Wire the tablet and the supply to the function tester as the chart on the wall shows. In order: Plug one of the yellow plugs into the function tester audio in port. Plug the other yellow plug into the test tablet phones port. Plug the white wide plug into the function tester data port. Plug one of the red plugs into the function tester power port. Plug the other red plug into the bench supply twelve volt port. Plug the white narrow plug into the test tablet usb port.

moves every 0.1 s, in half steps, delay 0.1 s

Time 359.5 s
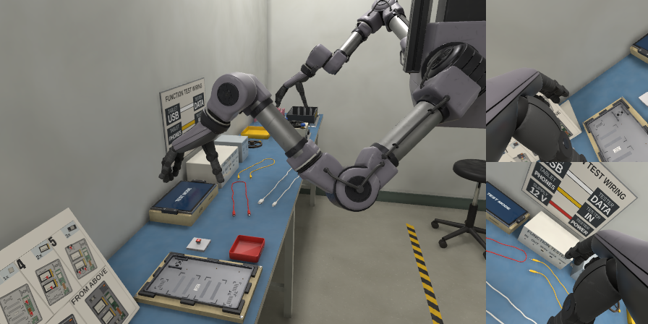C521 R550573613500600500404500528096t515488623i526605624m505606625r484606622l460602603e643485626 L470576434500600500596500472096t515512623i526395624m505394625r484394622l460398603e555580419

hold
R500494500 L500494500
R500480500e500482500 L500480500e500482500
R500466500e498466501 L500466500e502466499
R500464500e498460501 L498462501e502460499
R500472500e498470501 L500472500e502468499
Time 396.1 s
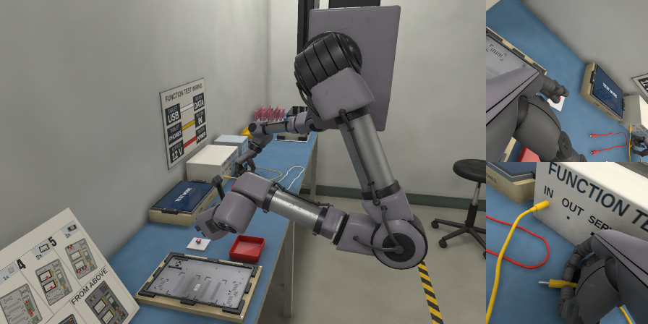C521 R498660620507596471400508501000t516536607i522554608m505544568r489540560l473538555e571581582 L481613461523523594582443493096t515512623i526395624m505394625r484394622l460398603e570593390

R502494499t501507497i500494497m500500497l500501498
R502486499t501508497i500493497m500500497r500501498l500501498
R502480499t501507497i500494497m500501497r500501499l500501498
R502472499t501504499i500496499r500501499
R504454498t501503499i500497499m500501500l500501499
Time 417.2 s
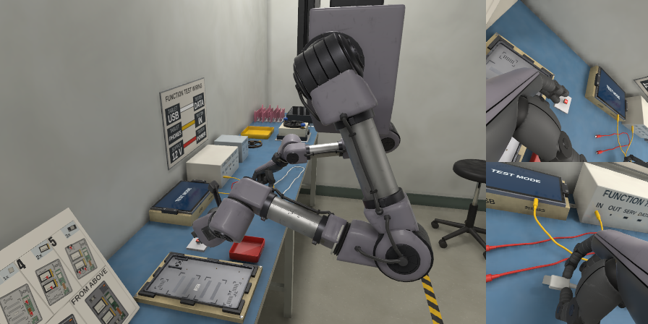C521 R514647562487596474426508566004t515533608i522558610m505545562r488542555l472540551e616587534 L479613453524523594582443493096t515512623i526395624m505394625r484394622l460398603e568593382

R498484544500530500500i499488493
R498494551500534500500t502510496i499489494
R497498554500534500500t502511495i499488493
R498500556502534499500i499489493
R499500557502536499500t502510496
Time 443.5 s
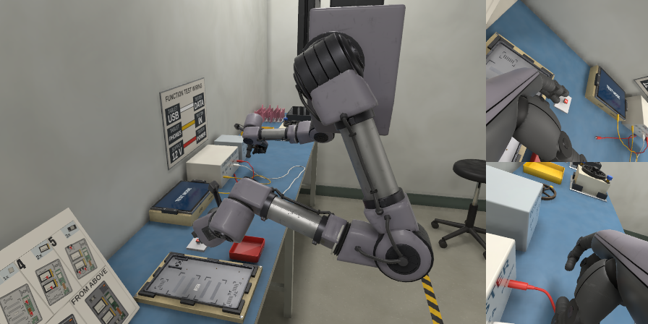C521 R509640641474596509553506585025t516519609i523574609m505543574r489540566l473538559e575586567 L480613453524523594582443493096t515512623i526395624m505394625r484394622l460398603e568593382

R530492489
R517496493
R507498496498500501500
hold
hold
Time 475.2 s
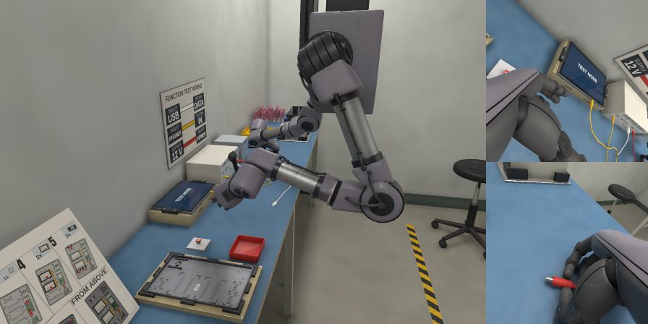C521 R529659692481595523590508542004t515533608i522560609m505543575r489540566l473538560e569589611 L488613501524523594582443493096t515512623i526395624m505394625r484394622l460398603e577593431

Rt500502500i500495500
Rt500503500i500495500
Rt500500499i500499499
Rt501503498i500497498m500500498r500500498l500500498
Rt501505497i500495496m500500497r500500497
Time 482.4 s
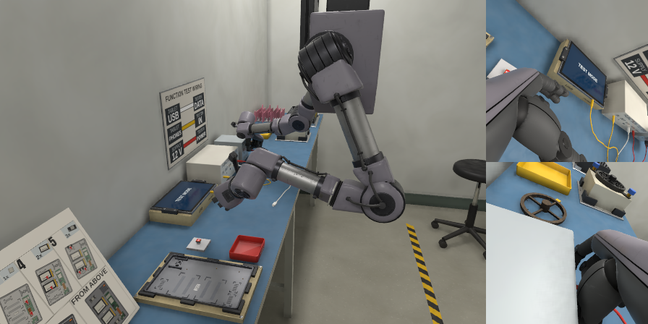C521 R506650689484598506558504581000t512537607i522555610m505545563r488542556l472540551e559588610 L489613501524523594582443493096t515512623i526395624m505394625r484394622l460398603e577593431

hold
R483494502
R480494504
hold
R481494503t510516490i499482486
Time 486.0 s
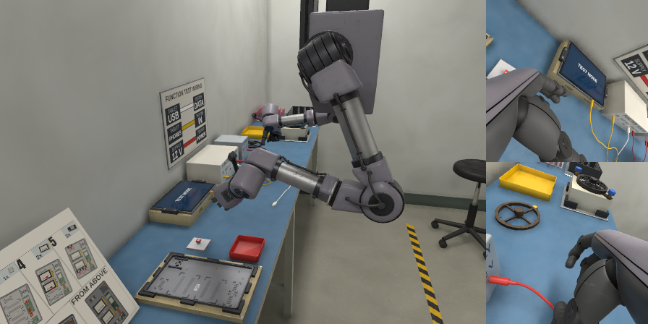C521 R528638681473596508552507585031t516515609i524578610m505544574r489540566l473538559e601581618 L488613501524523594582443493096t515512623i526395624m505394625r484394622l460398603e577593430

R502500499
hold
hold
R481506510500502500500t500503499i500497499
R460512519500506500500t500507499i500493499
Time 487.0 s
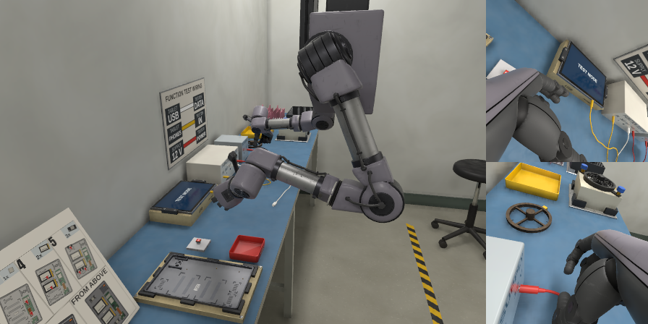C521 R515642687472596510557508582014t516526608i523568609m505544574r489540566l473538559e583588614 L488613501524523594582443493096t515512623i526395624m505394625r484394622l460398603e577593431

R470520511500504500500t500499500i500496501m500500501l500500501
R485522506t500502500i500498501r500500501
R495526503t500504500
R498526501t500504500
R500524500t500505498i499494497m500500498r500500499l500500499
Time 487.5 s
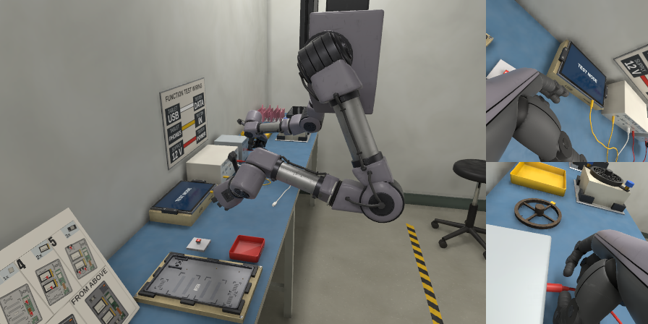C521 R510648689473596510559508580010t516528608i522563610m505544574r489540566l473538560e571589611 L488613501524523594582443493096t515512623i526395624m505394625r484394622l460398603e577593431

R500514500t500499500i500499500m500500499r500501500l500499500
Rt500499500i500499500m500500501r500500501l500499500
R500500500t499500501i500503501m500500501r500500501l500500501
Rt500501501i500499501l500501500
Rt500504501i500496501
Rt500506500
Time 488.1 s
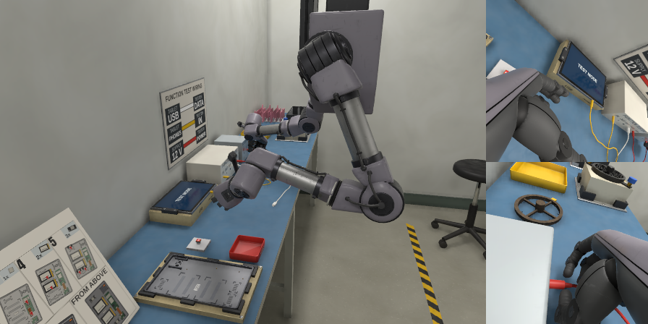C521 R510651689472596511559508580007t515530608i522561609m505544574r489540567l473537560e570590610 L488613501524523594582443493096t515512623i526395624m505394625r484394622l460398603e577593431

Ri500495500
R500500500t500499500i499495500
Ri499495500
Rt501499499
Rt501505498i500497497m500500499r500500499l500500499
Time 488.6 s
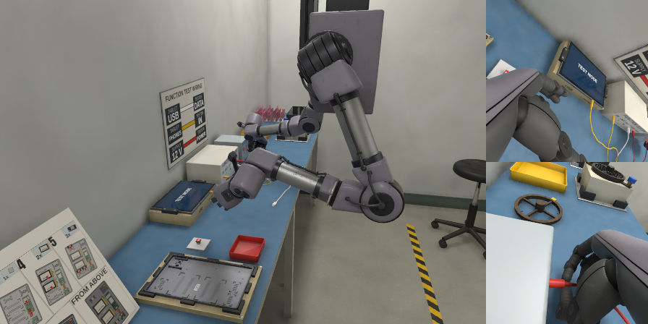C521 R510651689472596511559508580001t515532609i521553610m505544574r489540567l473538560e570590610 L488613501524523594582443493096t515512623i526395624m505394625r484394622l460398603e577593431

Rt501510496i499494495m500500497r500500497l500500497
Rt501508497i500495496
Rt501507498i499494497m500500497r500500497l500500498
Rm500500497r500500497l500500498
Rt502507498m500500497r500500497l500500498
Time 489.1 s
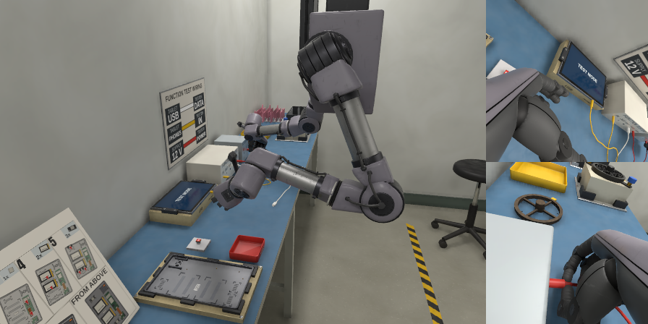C521 R510651689472596511559508580000t515536607i521551608m505544571r489540563l473538557e570590610 L488613501524523594582443493096t515512623i526395624m505394625r484394622l460398603e577593431

Rm500500497r500500497l500500498
Rt502507497i500493496m500500497r500500497l500501498
R498500501t502508497m500500497l500501498
R493498499t502509496i499492495m500500497r500501498l500501498
R488498499m500500497r500501498l500501498
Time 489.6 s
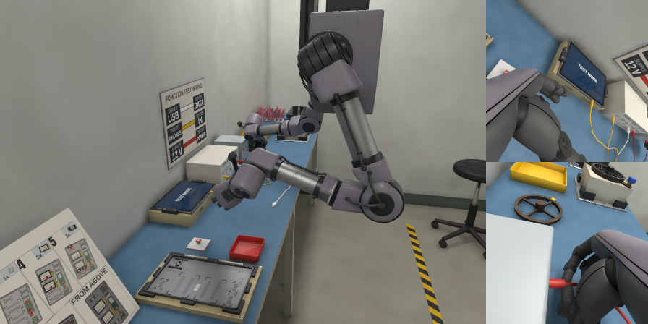C521 R510651689472596511559508580000t515537608i521551609m505544566r489540559l473539553e570590610 L488613501524523594582443493096t515512623i526395624m505394625r484394622l460398603e577593431

R488498499t502510496i499490495m500501498
Rt503512495i499489493r500501499l500501499
Rt503514493i499487491
Rt504515492i499484489r500502499
Rt504517491i498483488
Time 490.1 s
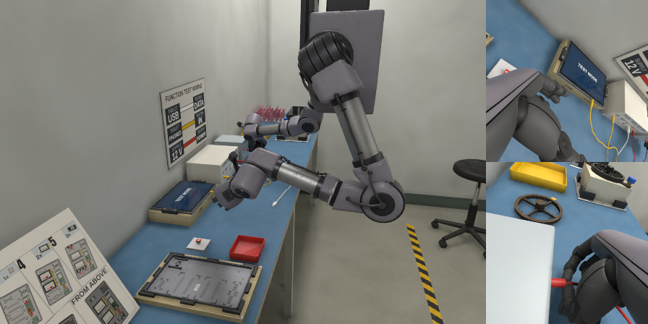C521 R509651689473596511559508580000t514538607i521552609m505545563r488542556l472540551e569590610 L489613501524523594582443493096t515512623i526395624m505394625r484394622l460398603e577593431

R488496499t505518489i499481486
R480496497
R478494496t505517490
hold
hold
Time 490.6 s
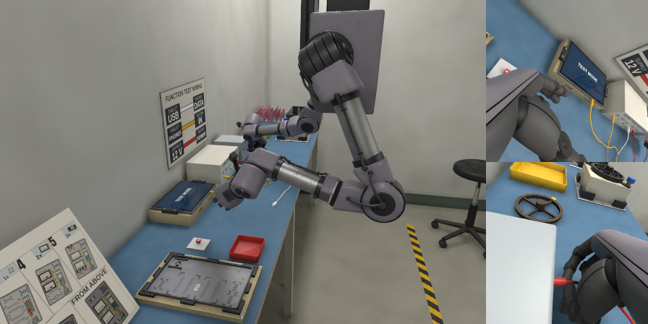C521 R509651688473596511560508580000t514540606i521552609m505545563r488543556l472540551e568590609 L489613501524523594582443493096t515512623i526395624m505394625r484394622l460398603e577593431

R493498499
R502500499500500500500t504516491
R502500499t503511494i499488491m500500502r500499502l500499501
Rt502499499i500500497m500499507r500499505l500499504
Rt501491502i501510500m500500508r500496508l501497506
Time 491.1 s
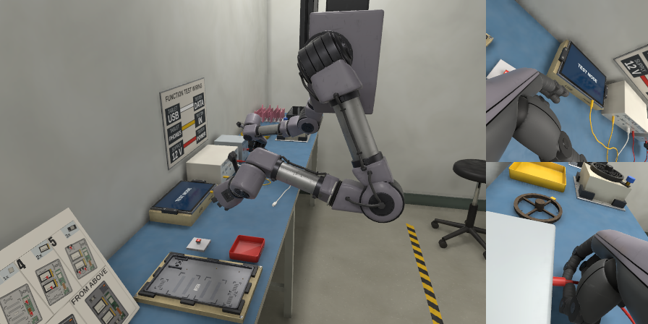C521 R509651688473596511560508579000t514540607i521552609m505545564r488543556l472540551e569590610 L488613501524523594582443493096t515512623i526395624m505394625r484394622l460398603e577593431

Rt501490502i501511501m500500506r500498507l500498507
Rt501491502i501510501m500500505r500499505
Rt500497501i500503501
hold
R503498501
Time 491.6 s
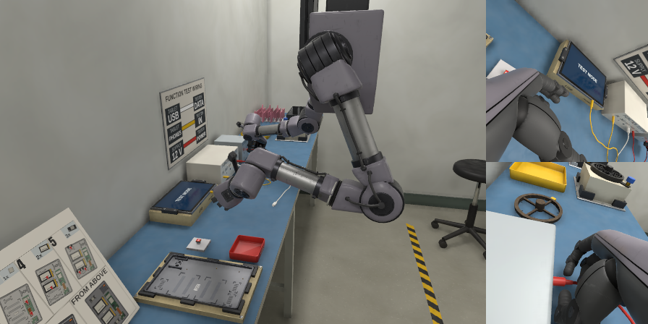C521 R509651688473596511560508580010t516529609i522564609m505544574r489540566l473537559e569590609 L488613501524523594582443493096t515512623i526395624m505394625r484394622l460398603e577593431

R506484499
R512470496t500499500i500501500
R531464490500496500500t500496500i500504500
R550466483500492500500t500493500i501507500
R562468476500490500500t500490501i501510500
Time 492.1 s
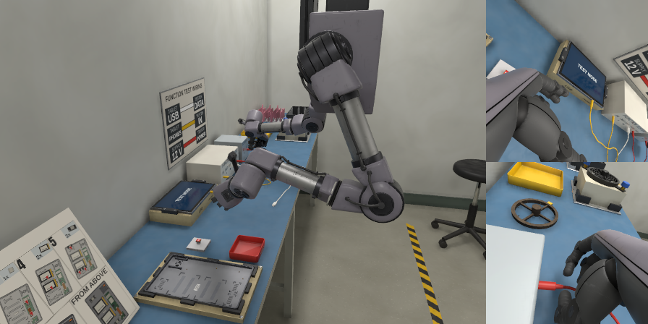C521 R512645687473596511559508580011t515528609i522564610m505544574r489540566l473537560e576589611 L488613501524523594582443493096t515512623i526395624m505394625r484394622l460398603e577593430

R561474474498490501500t500489500i501511500
R550480478498492501500
R537484485500494500500
R524488490500496500500
R517492493498496501500
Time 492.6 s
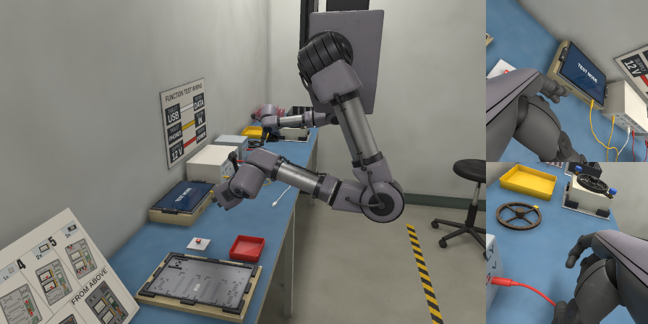C521 R526639681472596509553507585030t515515609i524578610m505544574r489540566l473537560e599582617 L488613501524523594582443493096t515512623i526395624m505394625r484394622l460398603e577593430

R507498496
hold
hold
R500500500
R501500502500498500500t500502500i500498500
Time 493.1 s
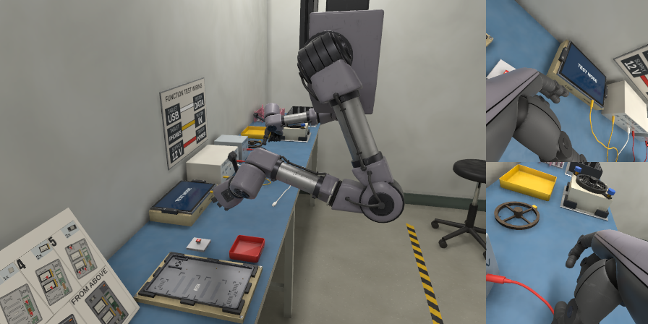C521 R528638680472596508551508585031t515515609i524578610m505544574r489540566l473537560e603580618 L488613501524523594582443493096t515512623i526395624m505394625r484394622l460398603e577593431

R496498502500478500500t500505500i499494500
R494498501500458500500t500508500i499491500
R495496503500450500500i499490500
R493496504500448500500i499495500
R490496503500446500500i500496500
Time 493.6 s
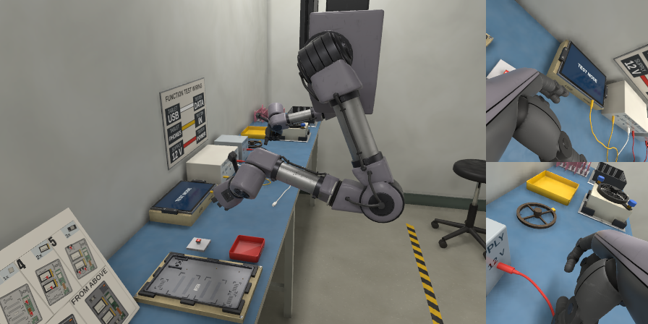C521 R527637680471596501529508596019t515522609i523569610m505544574r489540566l473537560e609573622 L488613501524523594582443493096t515512623i526395624m505394625r484394622l460398603e577593430

R490496503500448500500t500501500
R490496503498448501500t500502500
R490496503498448501500t500504500
R491496505501448502500t500501499i500498499
R493496504500448500500t501505497i500494497m500500498r500500498l500500498
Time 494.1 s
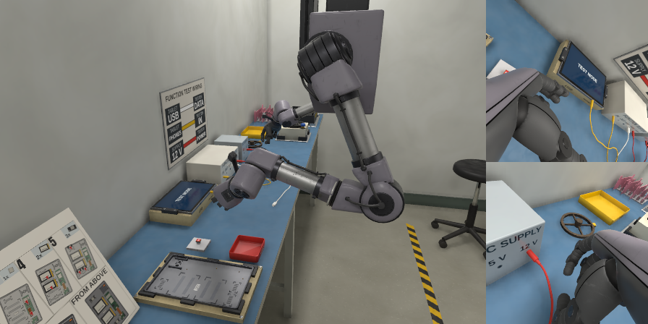C521 R525637680474596487480508598014t515526609i523565610m505544574r489540566l473537560e613560631 L488613501524523594582443493096t515512623i526395624m505394625r484394622l460398603e577593430

R492498502498448501500t500501500i500501500m500499500r500500501l500501500
R490498503498450501500m500500501r500500501l500500501
R490496503500450500500m500500501l500500501
R488496504502448499500i500501500
R490496503500446500500
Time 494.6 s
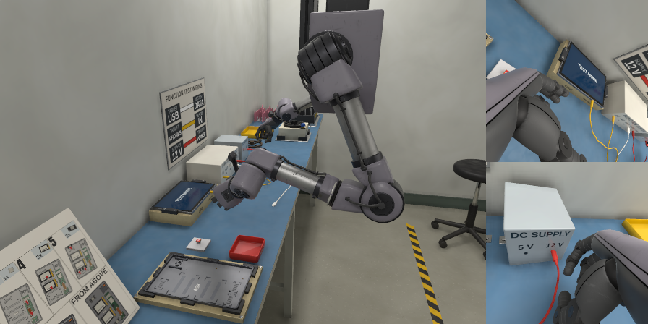C521 R523636681483595476436508577011t516528609i523565610m505544574r489540566l473538560e611552636 L488613501524523594582443493096t515512623i526395624m505394625r484394622l460398603e577593431

R489496501500450500500
R493496499500468500500
hold
hold
hold
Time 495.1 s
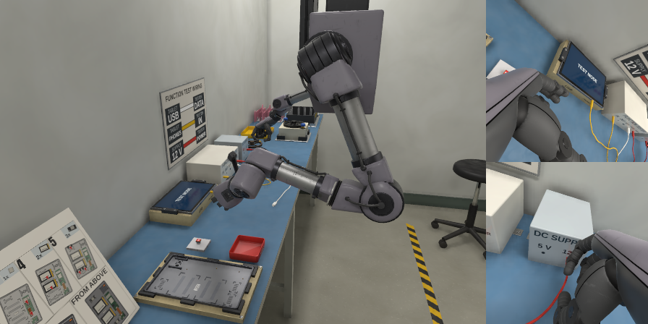C521 R521635681492596472414508551012t516527609i523565609m505544574r489540566l473538560e605551639 L488613501524523594582443493096t515512623i526395624m505394625r484394622l460398603e577593431

B500501500
R499500498 B499505499
B498511498
B496519496
B494528495
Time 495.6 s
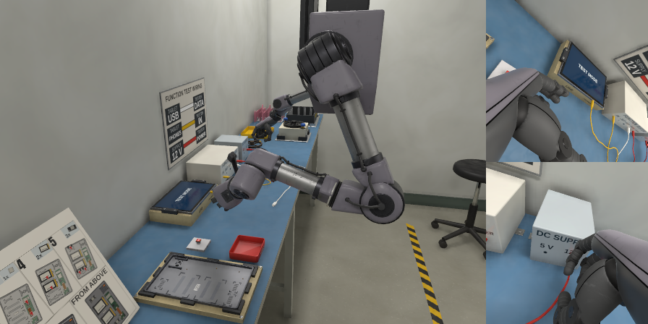C521 R521635679492596472415508552012t516527609i523565609m505544574r489540566l473538560e605551637 L488613500524523594582443493096t515512623i526395624m505394625r484394622l460398603e577593428

B493535493
B491542492
B490549490
B489554489
B488558489
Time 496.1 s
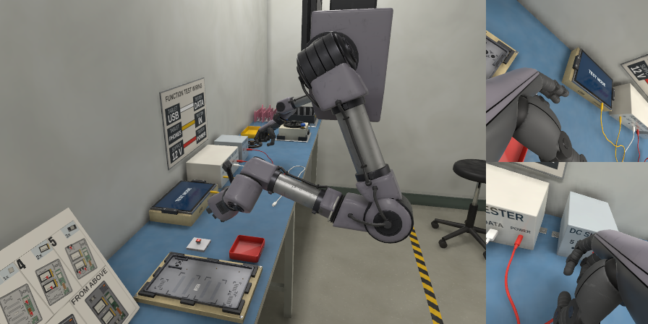C521 R524635660491596472416508554012t516527609i523565609m505544574r489540566l473538560e607551615 L486613481527523594582443491096t515512623i526395624m505394625r484394622l460398603e573593407

B488562488
B487565487
B487567487
B486570486
B486570486
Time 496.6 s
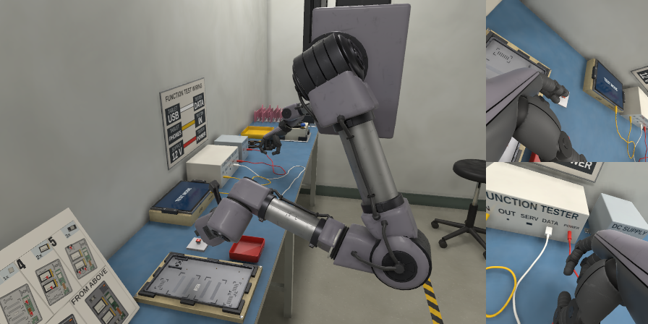C521 R528635627490596473419508558012t516527609i523565609m505544574r489540566l473538560e608551578 L481613451531523592581443487096t515512623i526395624m505394625r484394622l460398603e564593373

B486568487
B487565487
B487563487
B488560488
B489554490
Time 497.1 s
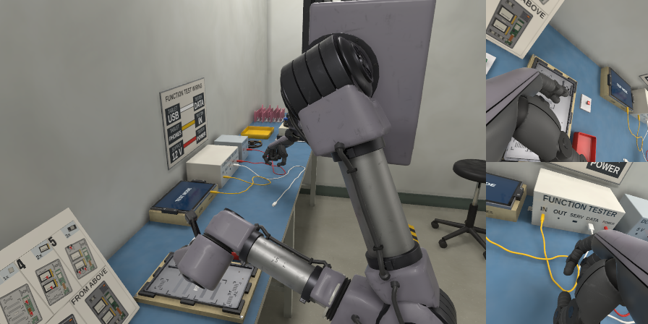C521 R530635591488596473422508562012t516527609i523565609m505544574r489540566l473538560e608551539 L475613418536523591581443483096t515512623i526395624m505394625r484394622l460398603e554593336

B490550490
B491543491
B493536493
B494529495
B495522496
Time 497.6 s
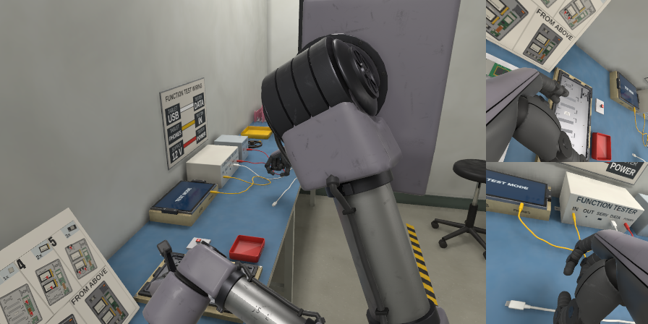C521 R531635566487596473424508565012t516527609i523565609m505544574r489540566l473538560e607551512 L469613395539523589580443480096t515512623i526395624m505394625r484394622l460398603e545593311

B497513497
hold
hold
hold
hold
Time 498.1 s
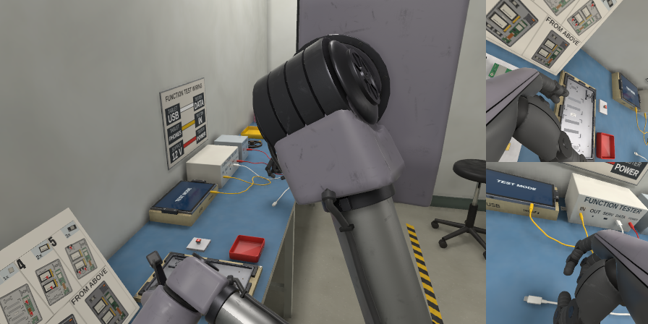C521 R530635561487596474425508565012t516527609i523565609m505544574r489540566l473538560e606551505 L467613389540523589580443479096t515512623i526395624m505394625r484394622l460398603e543593304

hold
hold
hold
R494536489
R487570480
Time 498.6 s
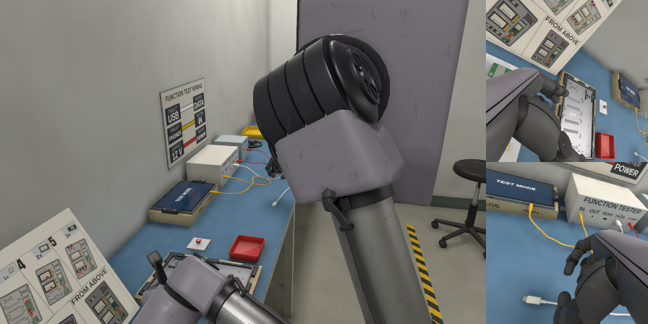C521 R531635561487596474425508565012t516527609i523565609m505544574r489540566l473538560e606551505 L467613390540523589580443479096t515512623i526395624m505394625r484394622l460398603e543593304

R481586469
R484580474
R490562485
R494542494
R499530498
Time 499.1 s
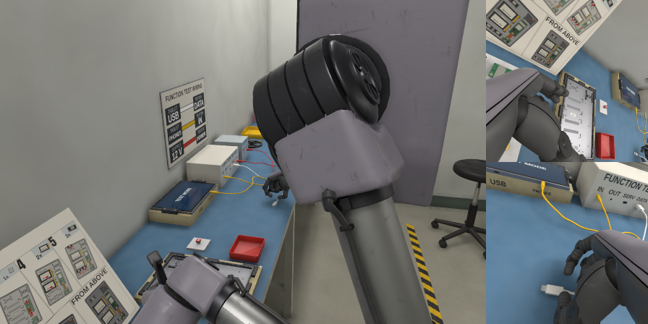C521 R527654555487595473425508565012t516527609i523565609m505544574r489540566l473538560e598572494 L467613389539523589580443479096t515512623i526395624m505394625r484394622l460398603e543593304

R501524502
R503516501
hold
Rt500501500i500500501
Rt500503500i500499501
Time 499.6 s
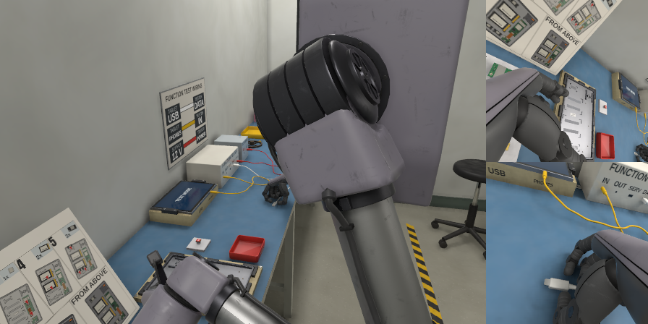C521 R527659555487596474425508565012t516527609i523565609m505544574r489540566l473538560e594576493 L467613389540523589580443479096t515512623i526395624m505394625r484394622l460398603e543593304

Rt500506500i500496501
Ri500496501
Ri500495500
R503504496t500502500i500495500
Rt500502500i500495500
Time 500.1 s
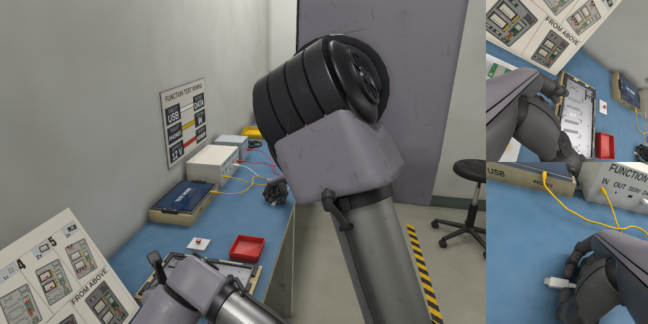C521 R527659555487596474425507565004t516533609i522560610m505544574r489540566l473538560e594576493 L467613390540523589580443479096t515512623i526395624m505394625r484394622l460398603e543593304

Rt500502500i500495500
Rt500502498i500496498
Rt501511494i499489493m500500497r500500497l500500498
Rt503519489i499483487
Rt504521488i499481486m500500497r500500497l500500497
Rt504522488i499479486m500500497r500500497
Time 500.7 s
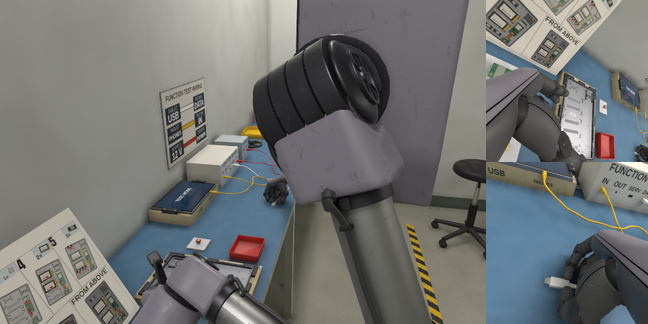C521 R527660555487596474425508565001t515534608i522557609m505544572r489540564l473538558e594576493 L467613390540523589580443479096t515512623i526395624m505394625r484394622l460398603e543593304

Rm500500497r500500497l500500498
Ri498479485m500500497r500500497l500500498
Rt503522487m500500497r500501497l500500498
R501502497
R501496497m500500497r500501497l500501498
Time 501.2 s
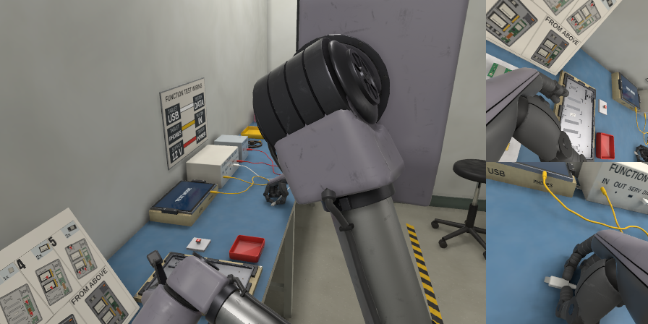C521 R527659555487596474425507565000t516535608i522557610m505544567r489541559l473538555e594576493 L467613390540523589580443479096t515512623i526395624m505394625r484394622l460398603e543593304

R501488497
R500478500t503520488i498481486m500500497r500501498l500501498
R501470502t502516492i499484490l500501498
R498454501t501511495i499489493m500501498r500501499l500501498
R495442498t501510496i499490494r500501499
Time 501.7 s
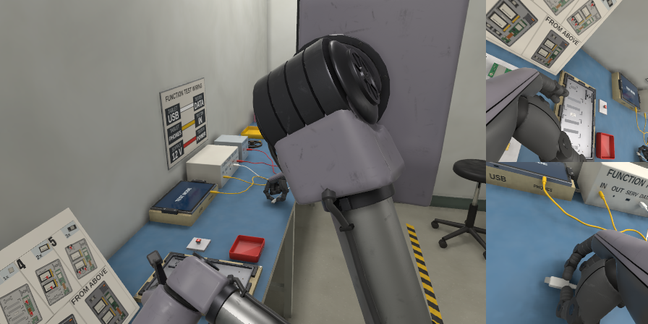C521 R527655555487596474425508565000t515535608i522557610m505544563r488542556l472539552e598573494 L467613389540523589580443479096t515512623i526395624m505394625r484394622l460398603e543593304

R486450491500510500500t502511495i499489493l500501499
R476470485498522501500t503514493i499486491l500501500
R469488480498530501500t503516491i499485489r500500501
R465496478500532500500t504518490i499483488
R464498479500534500500t504520489i499481486
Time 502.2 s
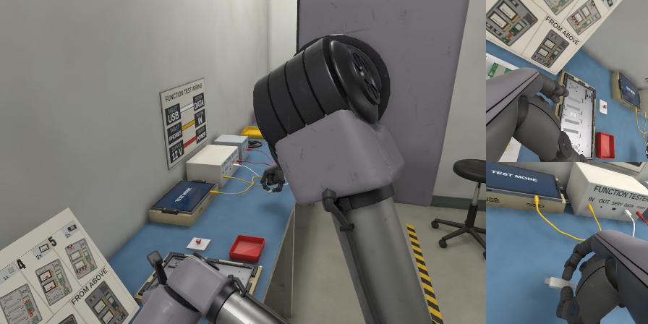C521 R522645552484596475435508575001t515535608i522557610m505545562r488543555l472540551e604569494 L467613389540523589580443479096t515512623i526395624m505394625r484394622l460398603e543593304

R462498479500534500500t504522487i498479484
R461498478501536502500
R461500478501536502500
R461500478500534500500
R459498479500534500500
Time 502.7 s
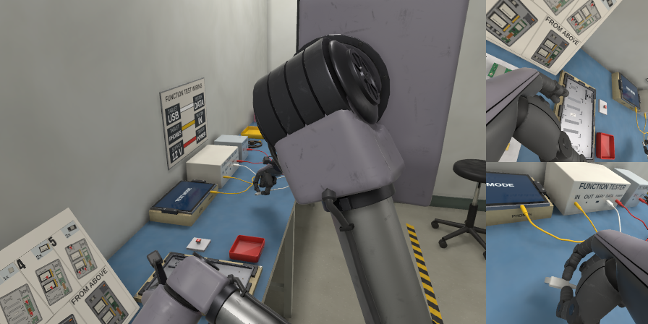C521 R512644546476595482463508592001t515535608i522556610m505545562r488543556l472541551e598582483 L467613389540523589580443479096t515512623i526395624m505394625r484394622l460398603e543593304

R461500478500534500500
R463500477500534500500
R463500477502534499500t504520489i499481486
R461500478502534499500t504522487i498479484
R458500477500536500500
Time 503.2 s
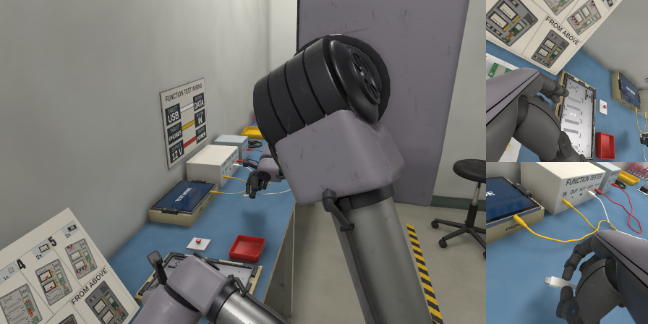C521 R501644541471595491494508600001t515535608i522556610m505545562r488543556l472541551e583594471 L467613389539523589580443479096t515512623i526395624m505394625r484394622l460398603e543593304

R458498477500536500500
R461500478499534498500
R462500479499532498500t504520489i499481486
R464498479500532500500t503516492i499484489r500500499
R466498479500530500500t502512494i499487491
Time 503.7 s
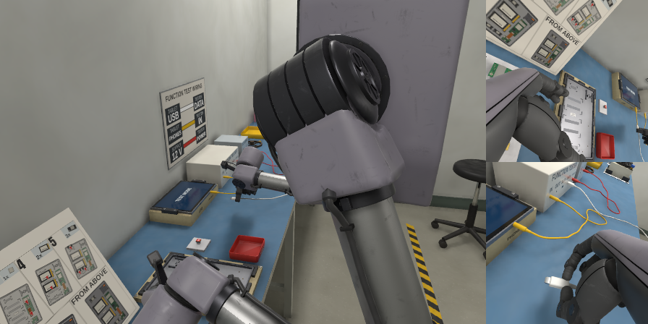C521 R490644535470595500527508596001t515535608i522556610m505545562r488543556l472541551e563600460 L467613389539523589580443479096t515512623i526395624m505394625r484394622l460398603e543593304

R471500484502524499500t502510495i499489493
R475500486502520499500
R480500488500518500500
R485500492500514500500
R491500496500508500500
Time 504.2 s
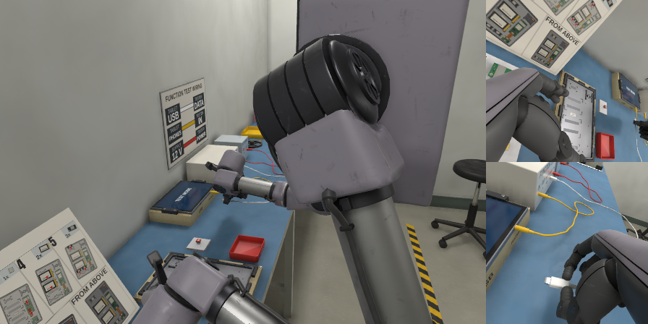C521 R483643531471595507548508587001t515535608i522556610m505545562r488543555l472541551e550600455 L467613389539523589580443479096t515512623i526395624m505394625r484394622l460398603e543593304

R494500497500504500500
hold
hold
hold
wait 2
R472512508504500498500
